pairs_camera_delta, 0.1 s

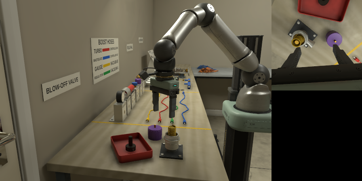R 104 77 810, 1 97 23, -55 -18 81, 80. Base. Camera 400, -1 -97 -23

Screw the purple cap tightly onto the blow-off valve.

position x=-19 y=+12 z=+46 rotation rx=+0.0 ry=+0.1 rz=-0.1 | base forward=+0 left=+0 turn_left=+0.0
